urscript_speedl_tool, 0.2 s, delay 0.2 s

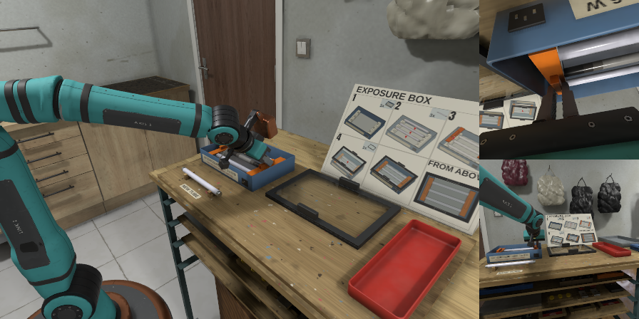R 59 428 812, 53 73 44, -63 0 77, 11. Base. Camera 498, -3 46 89, 100 6 0

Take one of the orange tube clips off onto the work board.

speedl(in_tool([-0.004, 0.000, -0.004, 0.00, 0.00, 0.00]), a=5)
rq_move(255)
set_base([0.000, 0.000, 0.00])
